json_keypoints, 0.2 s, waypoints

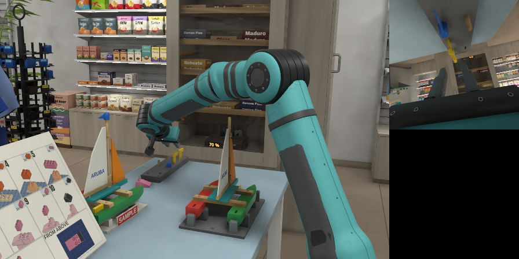R 634 -696 862, -13 -81 -58, 99 -16 0, 30. Base. Camera 264 816 1258, 18 -96 -21, -98 -19 1
{"arm": {"points": [649.6, -599.3, 930.7, 609.4, -692.3, 861.7, 658.7, -700.2, 861.8]}, "base": [0.0, 0.0, 0.000]}

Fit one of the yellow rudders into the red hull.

{"arm": {"points": [648.0, -610.4, 910.7, 607.8, -703.3, 841.5, 657.2, -711.2, 841.6]}}
